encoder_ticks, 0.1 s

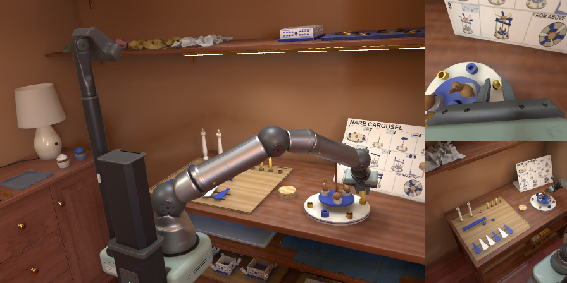R joints 56 60 22 61 15 39 -65, 639 -472 855, 57 5 -82, 10 -99 1, 24. Torso joints 469. Camera -850 -786 1594, 79 53 -32, 52 -85 -10
2689,2736,2294,2745,2216,2495,1310,24,469

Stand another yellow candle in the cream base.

2692,2731,2295,2750,2217,2495,1309,24,469
